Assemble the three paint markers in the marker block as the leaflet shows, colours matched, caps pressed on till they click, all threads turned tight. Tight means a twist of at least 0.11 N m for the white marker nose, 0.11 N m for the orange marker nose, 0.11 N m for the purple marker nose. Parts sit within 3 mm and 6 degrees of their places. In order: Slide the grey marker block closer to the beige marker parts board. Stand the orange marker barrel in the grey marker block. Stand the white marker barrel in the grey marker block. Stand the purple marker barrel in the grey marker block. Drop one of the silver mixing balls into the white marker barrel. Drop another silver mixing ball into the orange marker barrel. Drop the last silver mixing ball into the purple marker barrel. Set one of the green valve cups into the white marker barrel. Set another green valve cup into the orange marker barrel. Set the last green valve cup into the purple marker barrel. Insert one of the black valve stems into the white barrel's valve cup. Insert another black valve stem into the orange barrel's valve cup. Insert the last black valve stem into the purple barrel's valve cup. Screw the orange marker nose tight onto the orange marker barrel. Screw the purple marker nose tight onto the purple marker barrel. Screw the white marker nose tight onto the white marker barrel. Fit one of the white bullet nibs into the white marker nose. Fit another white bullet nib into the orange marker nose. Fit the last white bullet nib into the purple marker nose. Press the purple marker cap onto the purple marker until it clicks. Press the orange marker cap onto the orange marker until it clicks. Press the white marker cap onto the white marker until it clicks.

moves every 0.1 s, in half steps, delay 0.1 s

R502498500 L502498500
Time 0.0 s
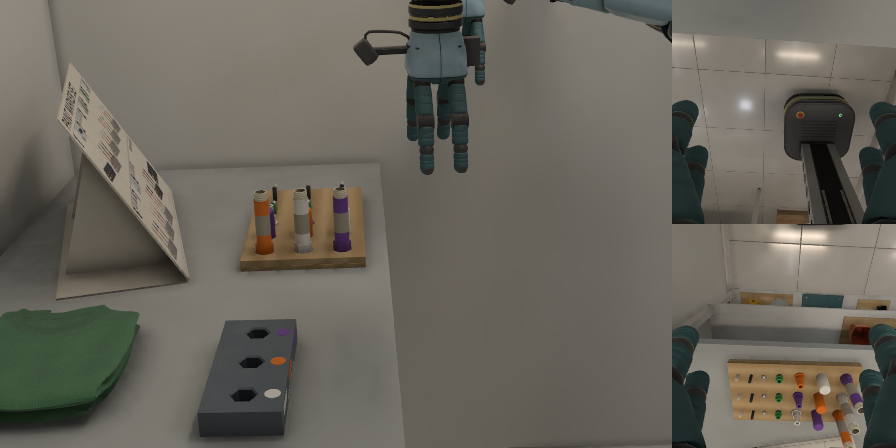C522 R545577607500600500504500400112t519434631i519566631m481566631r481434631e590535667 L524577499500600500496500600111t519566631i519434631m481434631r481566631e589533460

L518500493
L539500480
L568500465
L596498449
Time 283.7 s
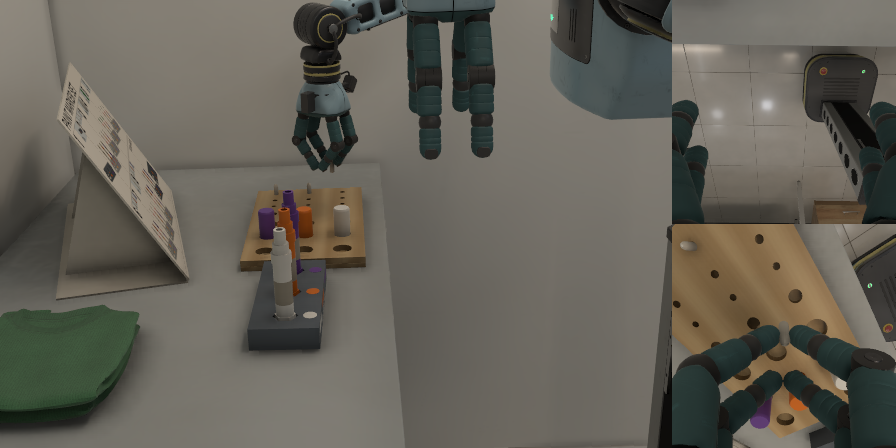C522 R488612602499600500584501446005t519490631i519511631m481508630r481491630e557540634 L519547420500600500501500600111t519566631i519434631m481434631r481566631e576526382

R483454371t500507498i500489496m500492497r500508497e428528463
R483454371i500490496
R483456371t500505498i500492497m500496498r500504498
R483458371t500504499i500494498m500498499r500502499
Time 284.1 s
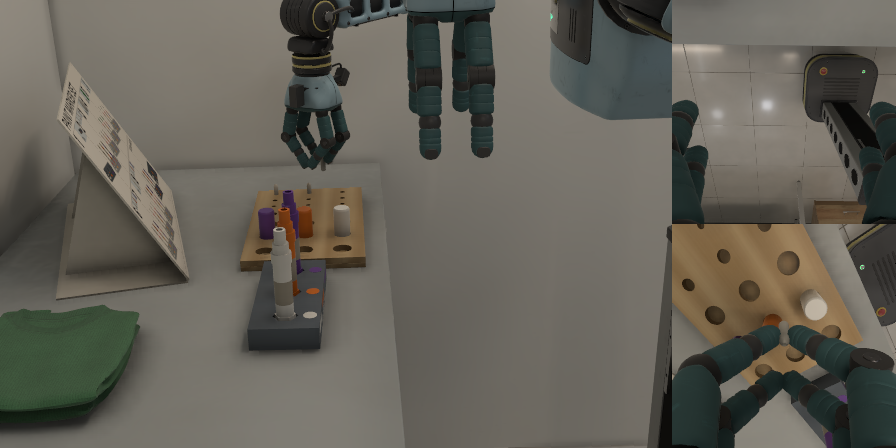C522 R485604582499600500584500445003t519491631i519510631m481505629r481493630e547545628 L519547420500600500501500600111t519566631i519434631m481434631r481566631e576526382

R483460371t500503499i500496499m500499500r500501500
R483462371t500502499i500497499m500501500r500499500
R483464369t500501499
R483464369i500497499r500499500
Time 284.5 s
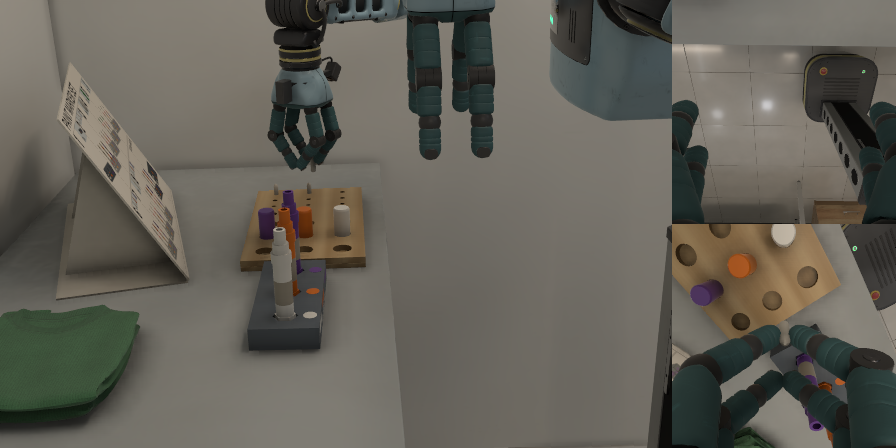C522 R482598562500600500584500446004t519491631i519511631m481506630r481492630e534549618 L519547420500600500501500600111t519566631i519434631m481434631r481566631e575527382

R483466369i500498499m500501501r500499500
R483468369500500500500i500497498
R483470369t500503499i500495498m500498499r500502499
R485474367t500504499i500494498m500497499r500504499e441478391
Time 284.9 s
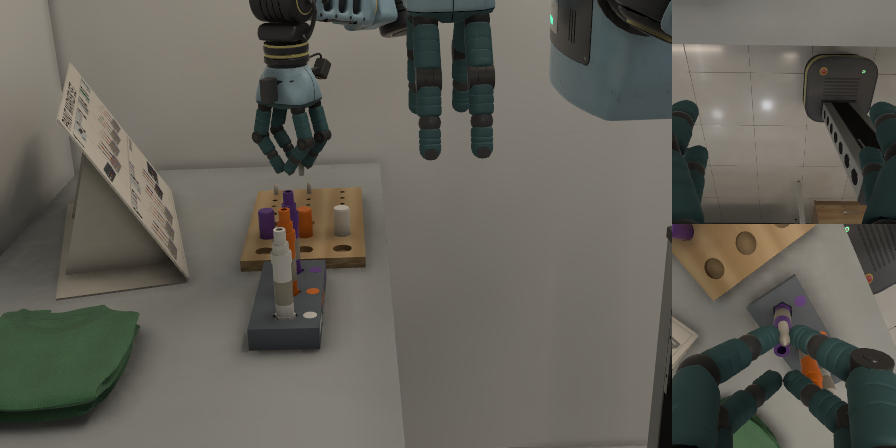C522 R479593541500600500584500446005t519490631i519511631m481507630r481491630e521550603 L519547420500600500501500600111t519566631i519434631m481434631r481566631e576527382

R485478367i500493497m500496498e447466389
R483484369r500503499e457466388
R483492373i500495498m500498499r500502499
R487506389t500503499i500496499m500499500r500500499
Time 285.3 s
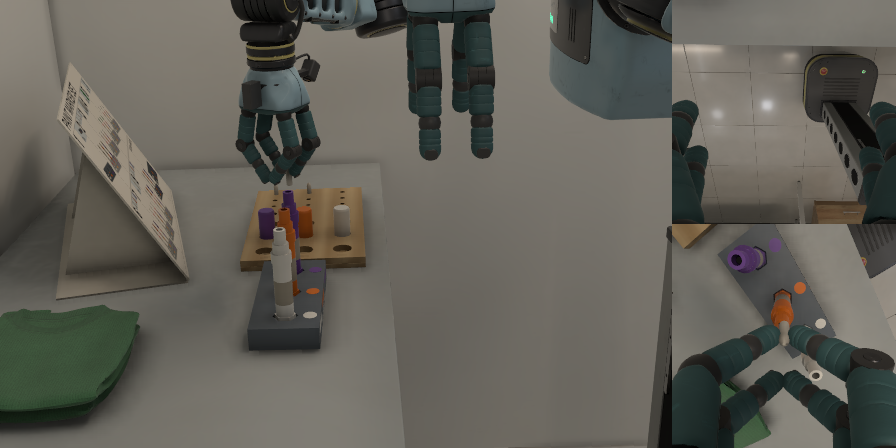C522 R476589519501600501584500446004t519490631i519510631m481506630r481492630e512546585 L519547420500600500501500600111t519566631i519434631m481434631r481566631e576526382

R489516409t500502499i500497499m500501500r500499500
R494526438i500498499
R496528464m500501500
R499522486i500497499
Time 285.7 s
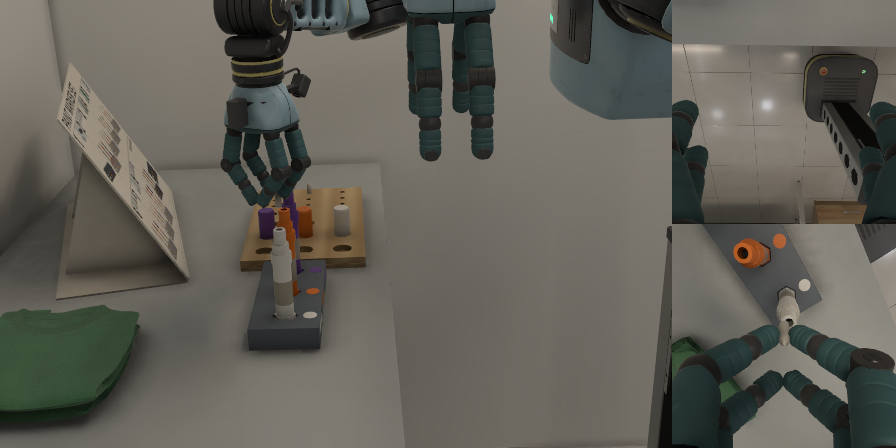C522 R474591503501600501584500446004t519490631i519511631m481507630r481491630e510545570 L519547420500600500501500600111t519566631i519434631m481434631r481566631e576526382

Rt500503499i500494498m500498499r500502499
Rt500504499i500493497m500496499r500503499
hold
R502500502
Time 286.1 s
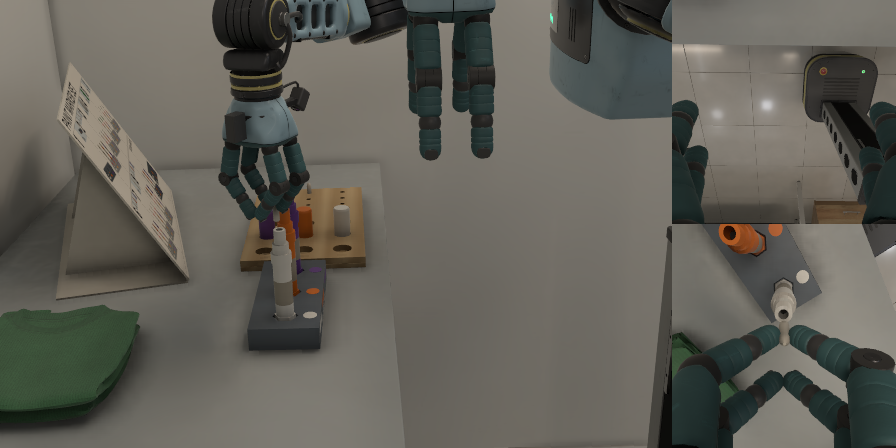C522 R473594501500600500584500446004t519491631i519510631m481506629r481492629e510546568 L519547420500600500501500600111t519566631i519434631m481434631r481566631e576526382

Rt500503499i500495499m500499500r500501500
Rt500502499i500497499m500500499
Rm500501500r500499500
Rt500501499i500497499
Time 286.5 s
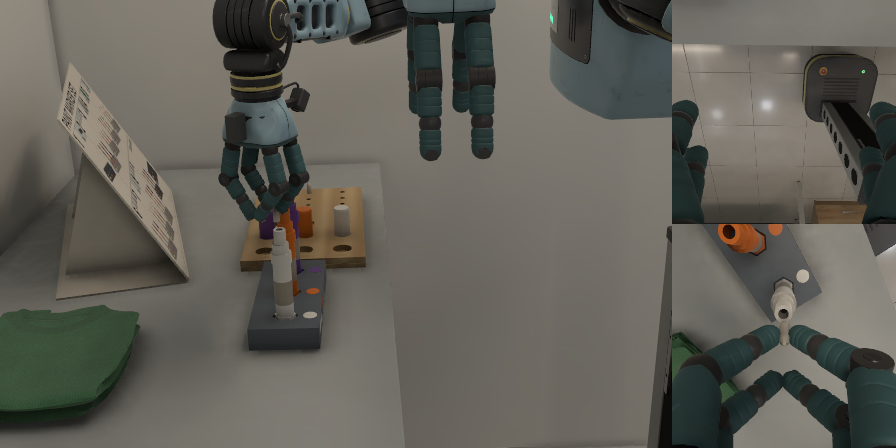C522 R473594501500600500584500446004t519491631i519511631m481506630r481492630e510546568 L519547420500600500501500600111t519566631i519434631m481434631r481566631e576526382

R502498504i500498499m500501501
hold
Rt500504499i500494498m500497499r500503499
Rt500505498i500492496m500494497r500505498
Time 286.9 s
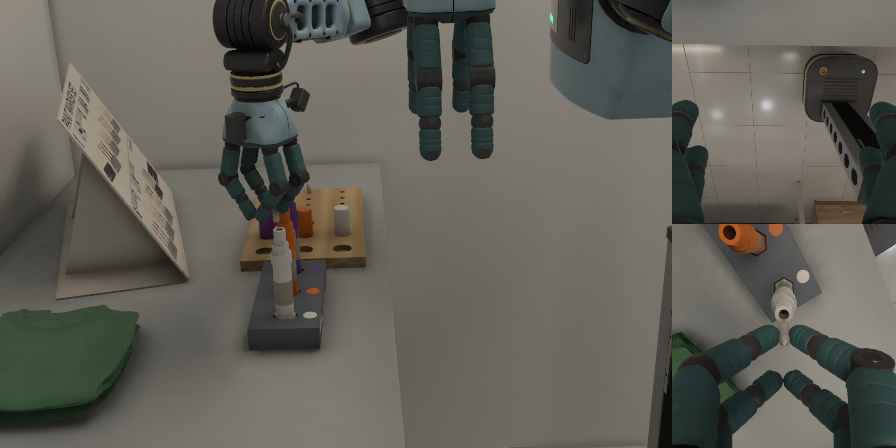C522 R473594501500600500584500446005t519490631i519511631m481507630r481491630e510546568 L519547420500600500501500600111t519566631i519434631m481434631r481566631e576526382

Rt500505498i500491496r500505498
Ri500493497m500497498r500503499
R504504504t500503499i500495498m500498499
R505510508496500500500t500504499i500494498
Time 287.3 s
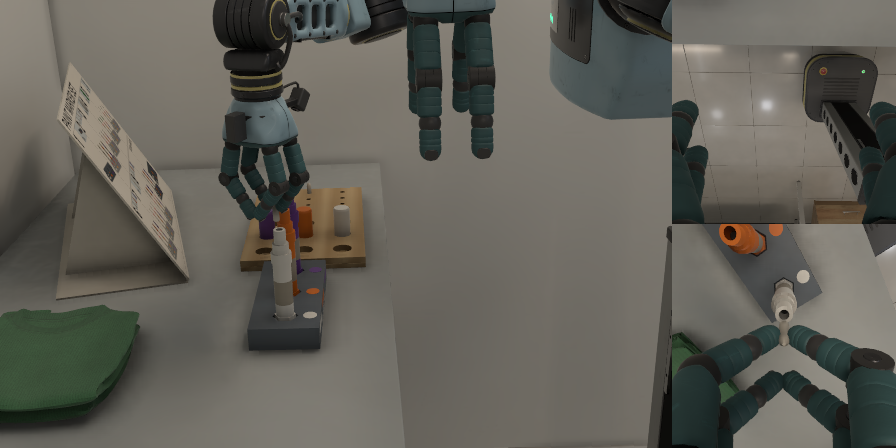C522 R473594501500600500584500446003t519491631i519510630m481505629r481492629e510546569 L519547420500600500501500600111t519566631i519434631m481434631r481566631e576526382

R507514509m500497499r500503499
R505514510
R505516508i500494498m500498500r500502500
R502520504t500502499i500495498m500499500r500501500
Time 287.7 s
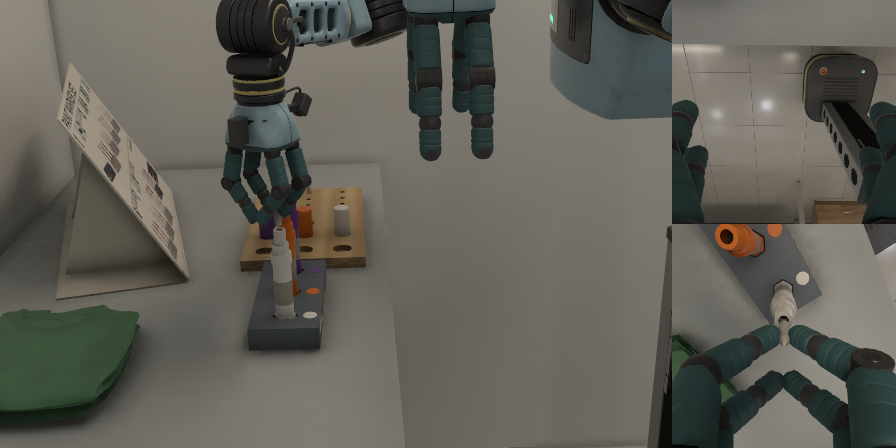C522 R474596502500600499584499446004t519491631i519510631m481506629r481493629e510547570 L519547420500600500501500600111t519566631i519434631m481434631r481566631e576526382

R502522502i500496499m500501500r500499500
R502518502t500501499i500497499r500499500
R502512502i500498499m500501500
Rt500501500r500499501
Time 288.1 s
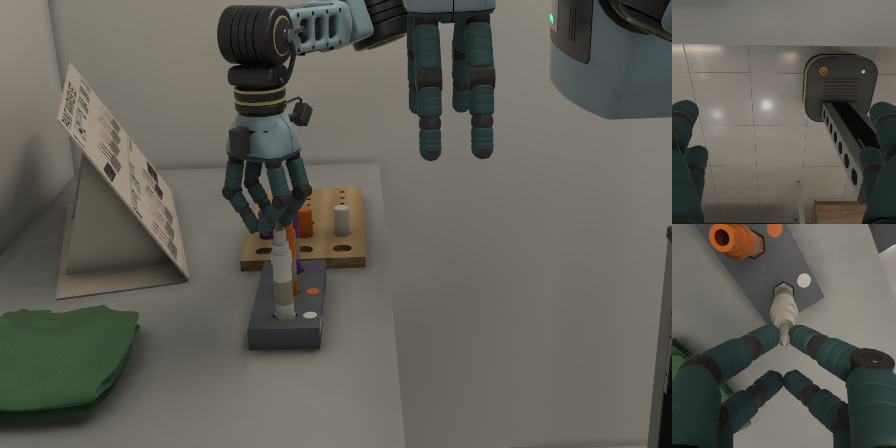C522 R474599502500600499584499446004t519490631i519511631m481507630r481492630e511548570 L519547420500600500501500600111t519566631i519434631m481434631r481566631e576526382

R502502504t500504499i500494498m500497499r500503499
Rt500506498i500491497m500494498r500506498
Rt500505498i500492497m500495498r500505498
Rt500504499i500494498m500498499r500502499
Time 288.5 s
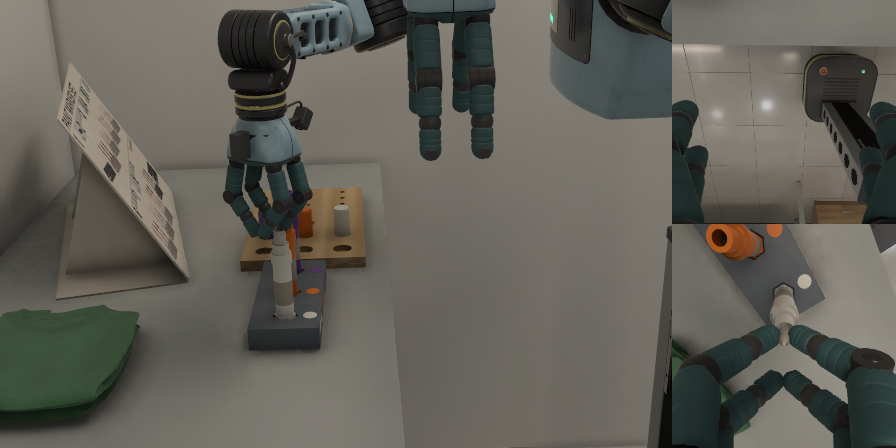C522 R474600502500600499584499446004t519491631i519510631m481506630r481492630e511549571 L519547420500600500501500600111t519566631i519434631m481434631r481566631e576526382

Rt500502499i500496498r500501499
Rt500501500i500499500m500499500r500501500
Rt500499500i500501500m500501500r500499500
Rt500497500i500503500m500503500r500497500
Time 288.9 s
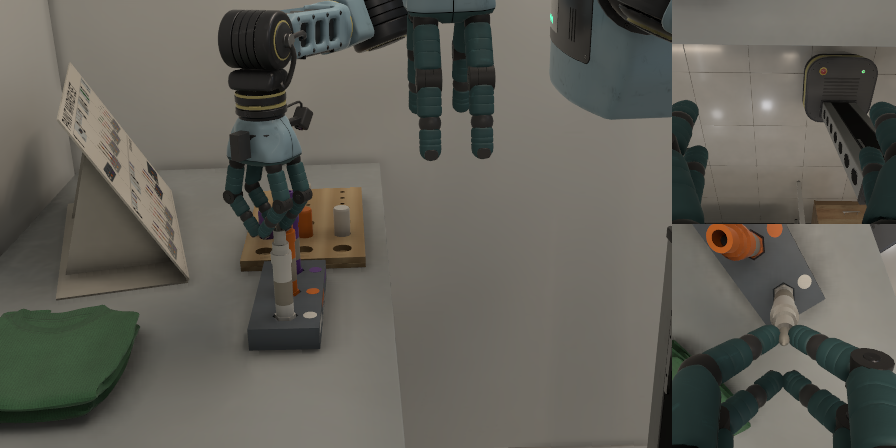C522 R474600502500600499584499446004t519490631i519510631m481506630r481492630e511549571 L519547420500600500501500600111t519566631i519434631m481434631r481566631e576526382

Rt500495500i500505500m500505500r500495500
Rt500494500i500506500m500508501r500494501
Rt500496500i500503500m500507501r500495501
Rm500505501r500496501
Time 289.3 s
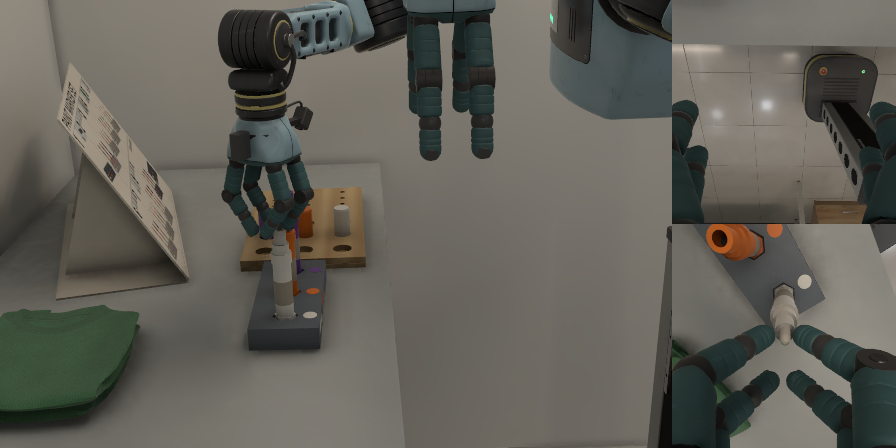C522 R474600502500600499584499446013t519485631i519515631m481511630r481488630e511549571 L519547420500600500501500600111t519566631i519434631m481434631r481566631e576526382

R502496502
R502482502
R502466504m500501500
R503454512m500501500
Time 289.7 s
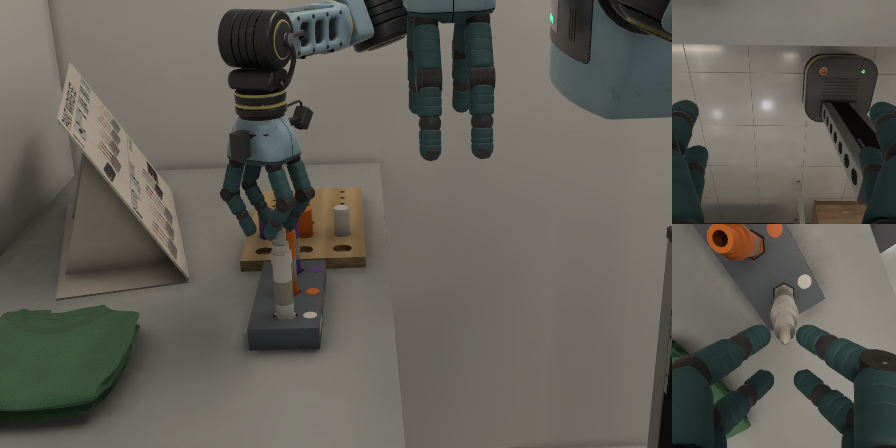C522 R474599502500600499584499446017t519483631i519516631m481515631r481484631e511549571 L519547420500600500501500600111t519566631i519434631m481434631r481566631e576526382

R505450526
R503458552
R504468580500498500500
R504484606
